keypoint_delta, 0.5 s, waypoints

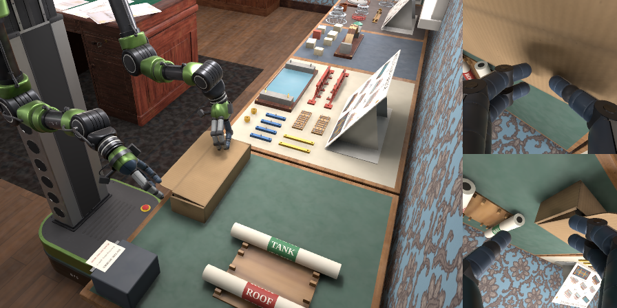R -191 697 728, 63 78 -3, -33 30 90, 63, tips 0 -41 146, 12 39 147, -12 39 147. L -10 747 989, 11 80 -59, 43 50 75, 19, tips 0 19 145, 12 -18 147, -12 -18 146. Base. Camera 843, 1 62 78, 100 -2 0

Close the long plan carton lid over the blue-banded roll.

R614478565499537494329549523t500466499i500535499m500536499 L500512501502502502498498496t500503502i500500500m500500500 B500500500
